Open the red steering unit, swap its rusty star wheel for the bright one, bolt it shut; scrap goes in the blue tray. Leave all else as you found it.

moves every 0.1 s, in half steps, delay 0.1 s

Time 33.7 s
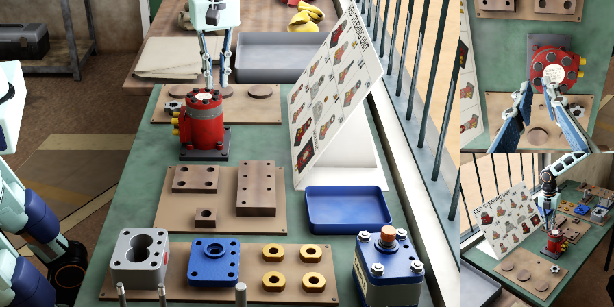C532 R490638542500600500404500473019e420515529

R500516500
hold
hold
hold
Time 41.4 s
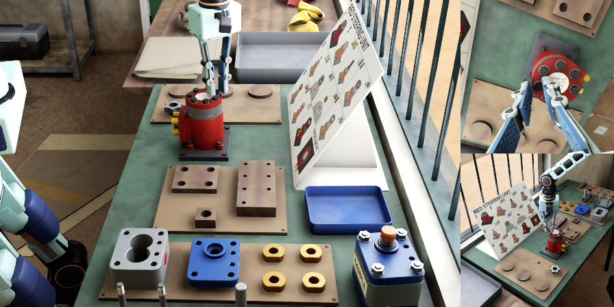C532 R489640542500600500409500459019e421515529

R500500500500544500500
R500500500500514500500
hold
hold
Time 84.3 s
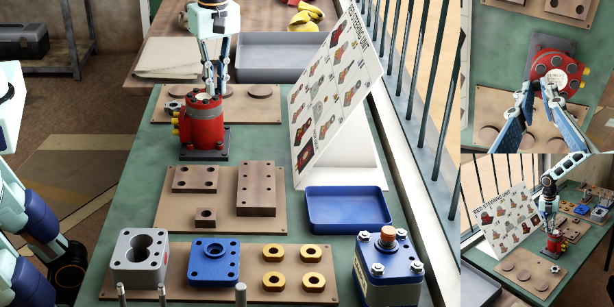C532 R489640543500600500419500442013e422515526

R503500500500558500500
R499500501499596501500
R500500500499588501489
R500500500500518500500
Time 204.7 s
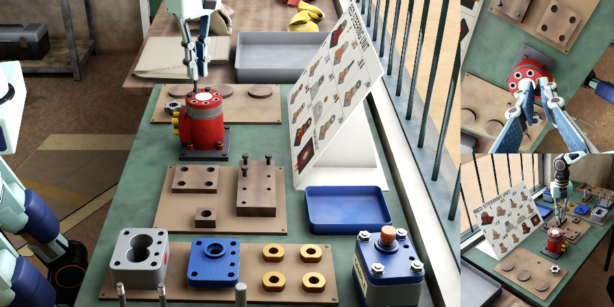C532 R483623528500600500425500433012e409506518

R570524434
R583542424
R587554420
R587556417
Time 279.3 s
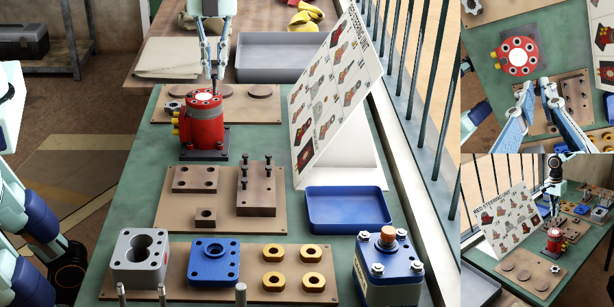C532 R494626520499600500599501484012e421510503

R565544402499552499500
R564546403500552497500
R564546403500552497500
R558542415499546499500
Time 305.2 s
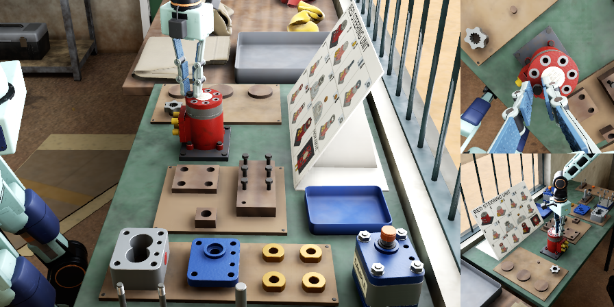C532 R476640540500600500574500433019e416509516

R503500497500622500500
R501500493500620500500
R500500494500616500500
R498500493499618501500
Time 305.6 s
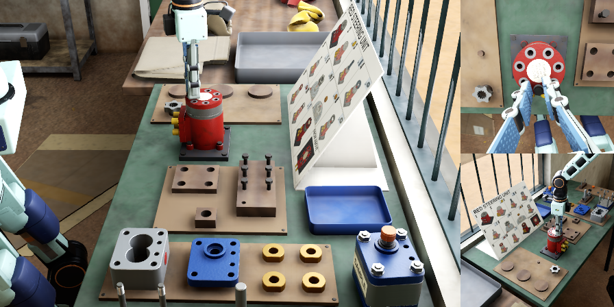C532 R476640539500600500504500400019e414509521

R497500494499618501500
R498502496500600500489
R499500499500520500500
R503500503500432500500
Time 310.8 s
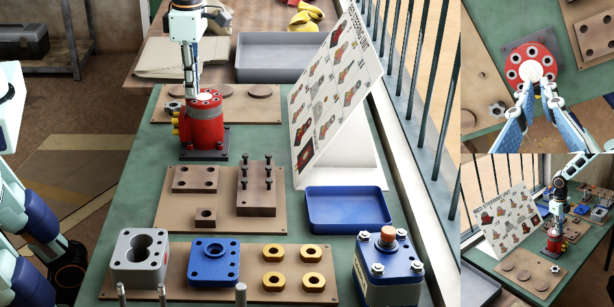C532 R476640540500600500521500402012e415509519

R497500506501382499500
R497500506500382500500
R496500504500380500500
R496500502500390500500
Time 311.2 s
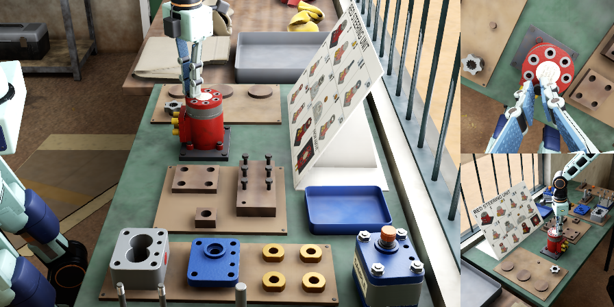C532 R475640541500600499584500445012e417509514

R497500500501432501500
R500500500501476501500
R500500500500496500500
hold
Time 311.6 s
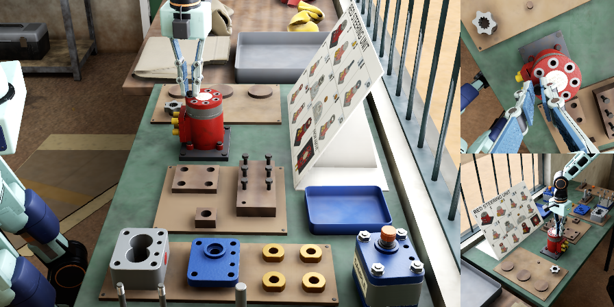C532 R475640541500600500599500484012e417509512

R500500500500508500510
R503500500500548500507
R504500498500590500500
R504500498500608500500
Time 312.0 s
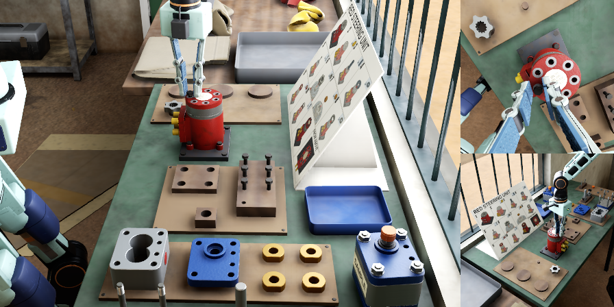C532 R475640541500600500588500452019e417509514

R506500497500614500500e491500530
R504500496500614500500
R503500494500614500500
R500500492499614501500
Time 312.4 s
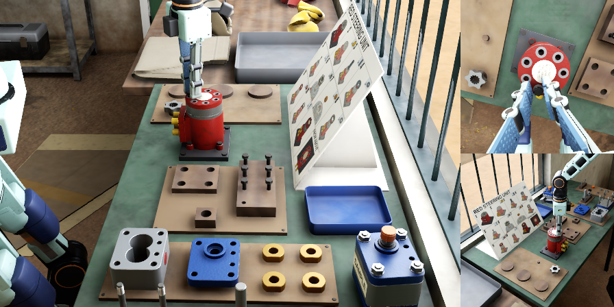C532 R476640540500600500530500405019e415509520

R498500493499610501500
R498500496500614500500
R497500494500604500488
R498500496500564500500
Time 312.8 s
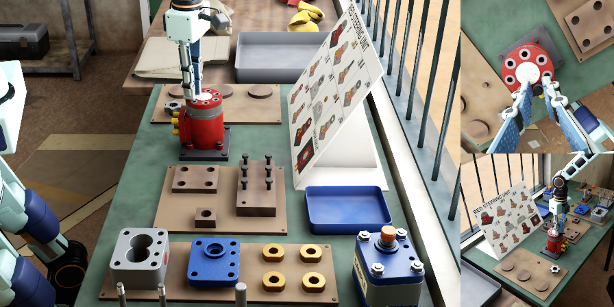C532 R476639539500600500449500414019e413509524

R500502500500516500500
R500500503500460500500
R502500504500416500500
R503500506500400500500
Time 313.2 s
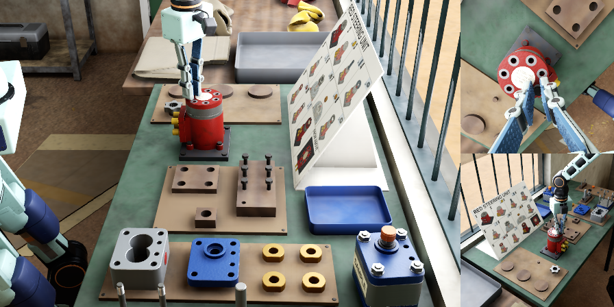C532 R476639538500600500451500413012e413509523

R502500507500394500500
R500500506501396499500
R499500504501396499500
R497500503500396500500
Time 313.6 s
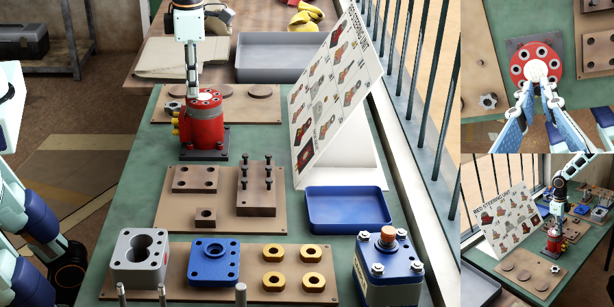C532 R476640540500600500538500407012e415509518

R497500503500404500500
R497496503500440500500
R499490501500478500500
R500492500
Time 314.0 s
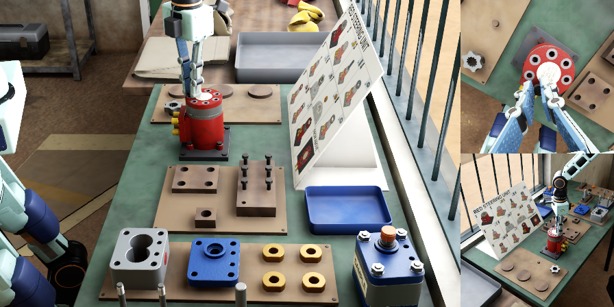C532 R476639541500600500575500434012e416508516

hold
hold
R500482500
R500462500
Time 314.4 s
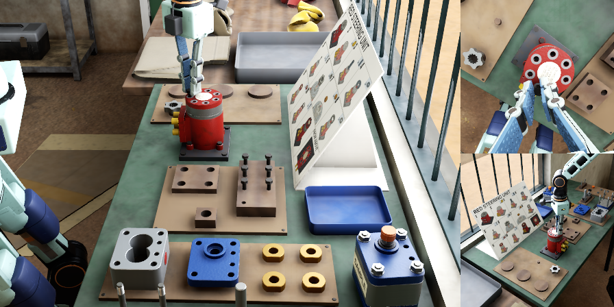C532 R476638541500600500575500434012e415508515

R500448500
R500446497
R505452489
R511464474500502500500
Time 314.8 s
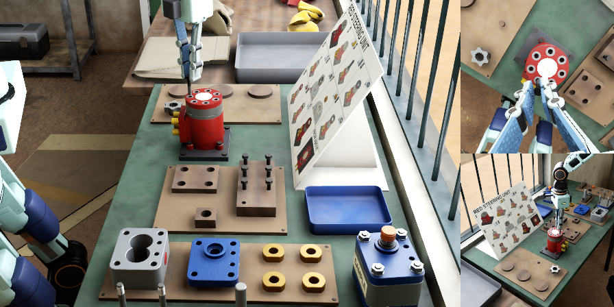C532 R476627540500600500575500434012e409505513

R521480451500504500500
R533496430500506500500
R545512405500508500500
R551522388500510500500
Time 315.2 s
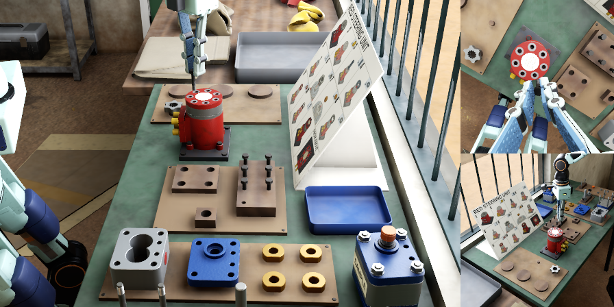C532 R483624525500600500572500431012e411505509

R552534384500510500500
R553542382499510499500
R555548384499510499500
R552546387499508499500
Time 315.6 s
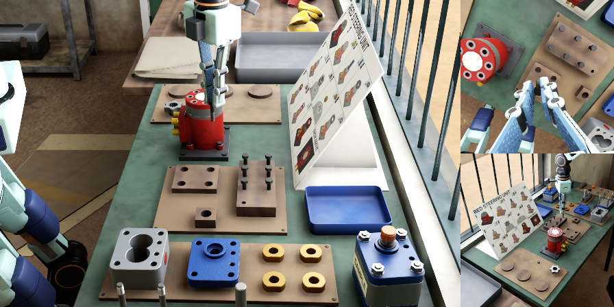C532 R494633499499600500567501425012e423511501

R549544392499508499500
R545540402500508497500
R535532425500506497500
R524526446499504499500
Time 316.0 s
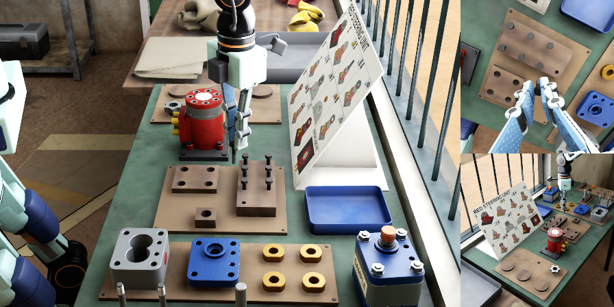C532 R504642478499600501562501422012e434520492

R513524474499504499500
R505526491
R501518499
hold
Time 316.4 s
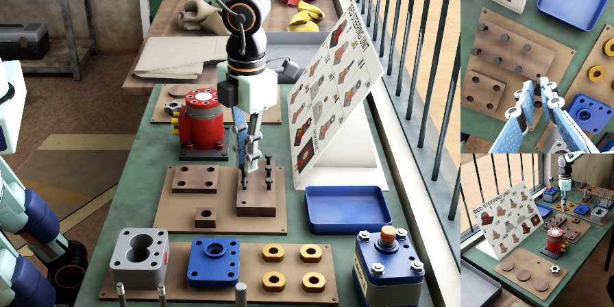C532 R505647474500600500561500421012e437523490

hold
hold
R500514500
R500528500
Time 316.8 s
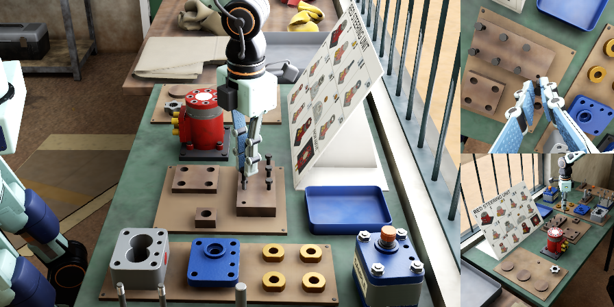C532 R505647474500600500561500421012e437524490

R500532500
R499530501
R499526501
R500522500
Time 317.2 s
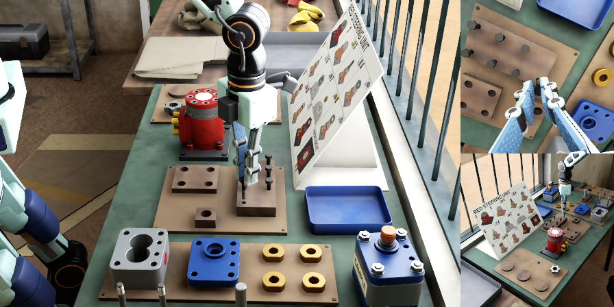C532 R505654474500600500561500421012e440527490

R499512499
R500504500
hold
hold
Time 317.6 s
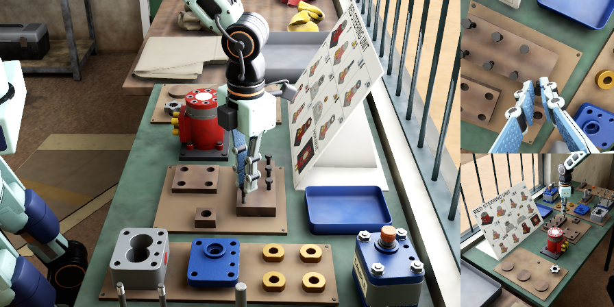C532 R505656474500600500561500421012e441527490

R500510500
R500520500
R500524500
R500518500
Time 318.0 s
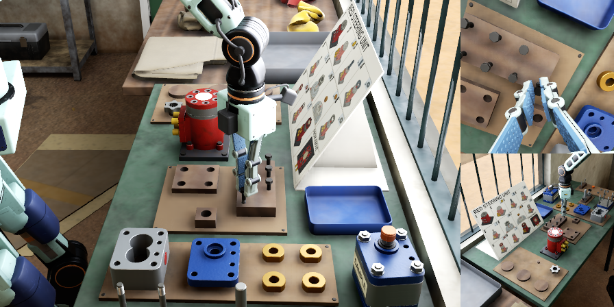C532 R505660474500600500561500421012e442529489

R500510500
hold
hold
R500502500500500500510
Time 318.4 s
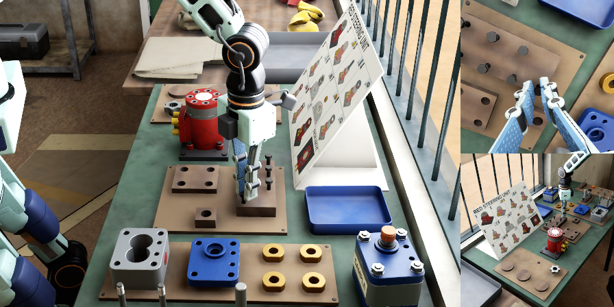C532 R505661474500600500561500421012e443530489

R500502500500500500509
hold
hold
R500490500
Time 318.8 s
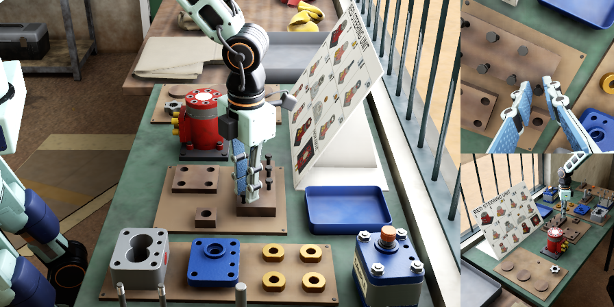C532 R505661474500600500561500421021e443530489

R500474500
R497460506500500500540
R493456519500500500540
R486458539500500500540
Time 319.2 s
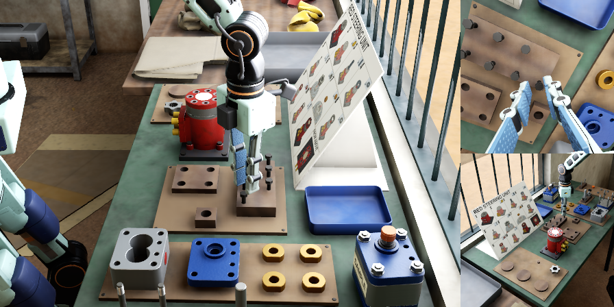C532 R504653476500600500561500421033e439525491

R478460561500500500540e470466540
R470456584499502501540
R465450599499502501540
R461446606
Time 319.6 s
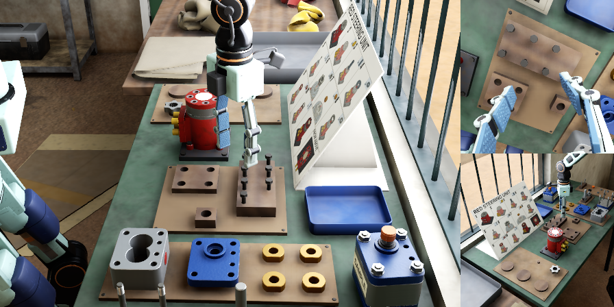C532 R499644493500600500560499420089e430517501

R459446607501502501500
R459454613
R458468617500502503500
R461482611500502503500
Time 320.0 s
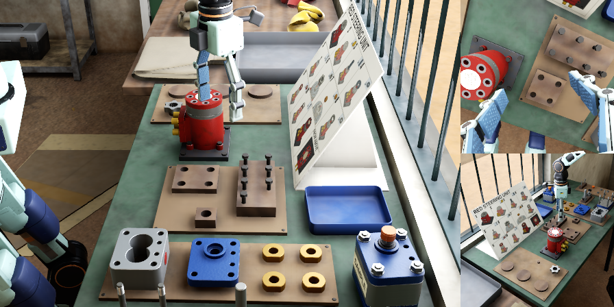C532 R490634517500600500559499419100e420510510

R463492606501502501500
R470498587
R478502561
R486508539
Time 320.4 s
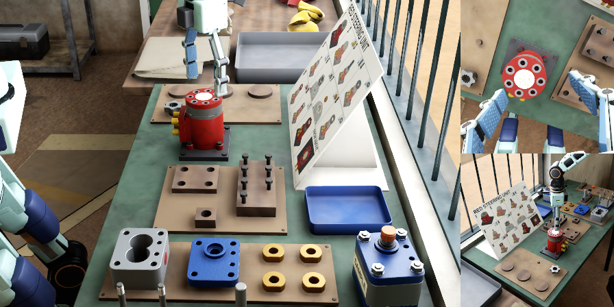C532 R483633537500600500558500419100e416509516

R493514519
R499516507
R500508503500502500500
hold
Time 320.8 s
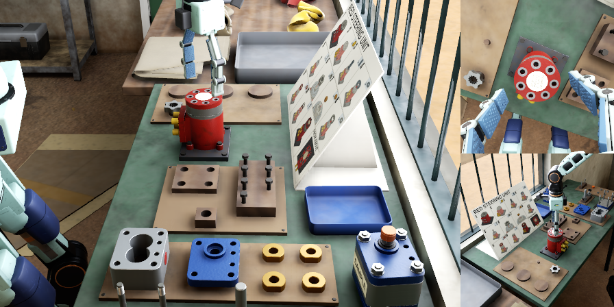C532 R482635539500600500558500418101e417510518

hold
hold
R500512497
R499522499
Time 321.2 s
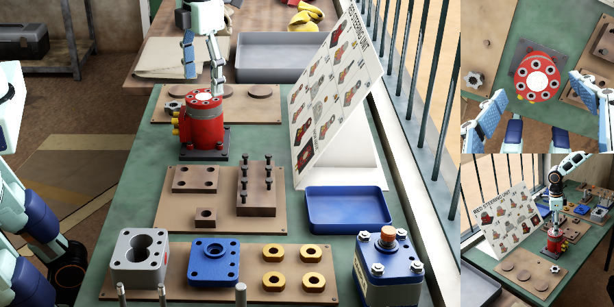C532 R482636539500600500558500418100e417510518

R500528500
R500528500
R500524500
R499516499500500500470
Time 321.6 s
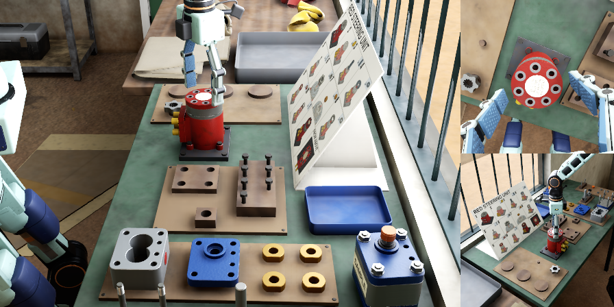C532 R482642539500600500558500418101e420512519

hold
hold
hold
hold
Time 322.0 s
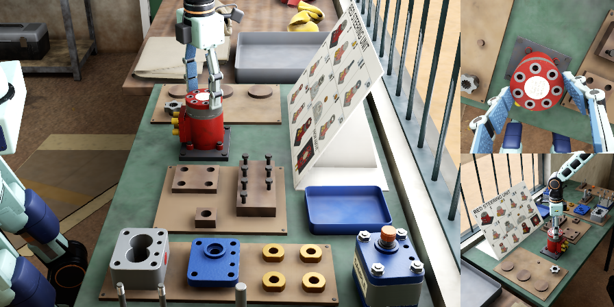C532 R482643539500600500558500418081e421512519

hold
hold
hold
R500488500
R500474500
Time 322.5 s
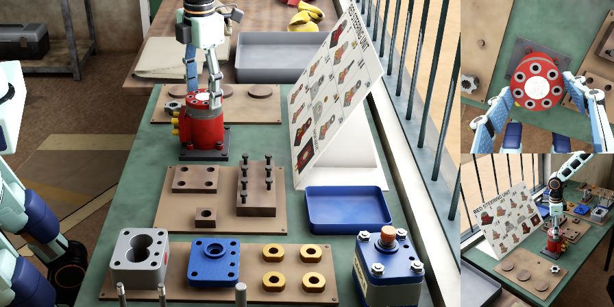C532 R482642539500600500558500418081e420512519

R500464503
R497462506
R496466516
R491472530
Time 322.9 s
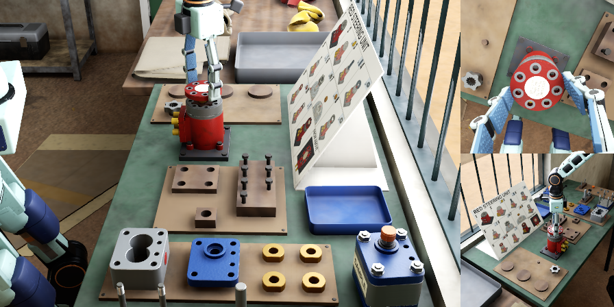C532 R482636540500600500558500418081e416509518

R485484554
R477494577
R467508599
R465518610
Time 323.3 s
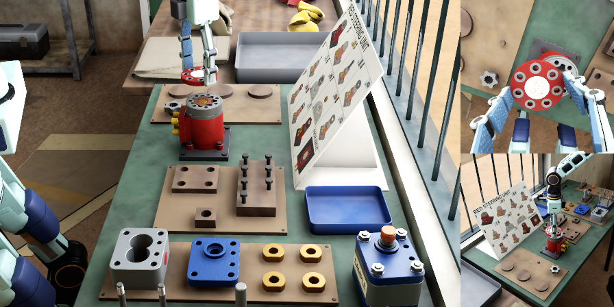C532 R478634553500600499558500418081e415510524

R464536614
R465552610
R468560604
R468562604
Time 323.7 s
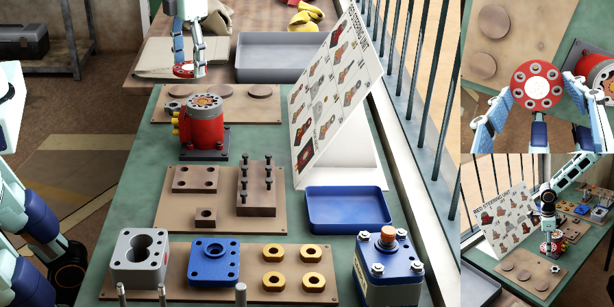C532 R469645580500600499558499418081e418517538

R469560600
R473554590e502546565
R478542570
R483532550
